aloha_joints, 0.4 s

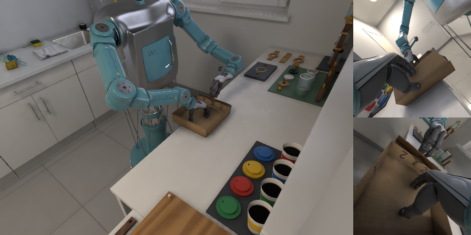R joints 69 32 -103 102 49 -33 16, 397 -26 15, 1 1 -100, 36 93 1, 71, tips 15 2 124, 21 88 125, 5 88 125. L joints 23 37 -30 91 107 -68 -83, 396 125 75, -1 -52 -85, 2 85 -52, 29, tips 15 -25 124, 21 -68 125, 4 -69 125. Torso joints 328. Base. Camera 902 -749 743, -52 57 -63, 78 63 -7
[0.400, 0.649, -0.521, 1.587, 1.876, -1.192, -1.445, 0.30, 0.015, -0.025, 0.124, 0.021, -0.068, 0.125, 0.004, -0.069, 0.125, 1.212, 0.556, -1.803, 1.781, 0.863, -0.576, 0.284, 0.74, 0.015, 0.002, 0.124, 0.021, 0.088, 0.125, 0.005, 0.088, 0.125, 0.328, 0.000, 0.000, 0.000]

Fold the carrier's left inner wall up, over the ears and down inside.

[0.465, 0.608, -0.644, 1.634, 1.662, -1.119, -1.274, 0.27, 0.015, -0.028, 0.124, 0.021, -0.067, 0.125, 0.004, -0.068, 0.125, 1.194, 0.552, -1.815, 1.753, 0.859, -0.557, 0.273, 0.70, 0.016, 0.006, 0.124, 0.021, 0.088, 0.125, 0.004, 0.088, 0.126, 0.328, 0.000, 0.000, 0.000]
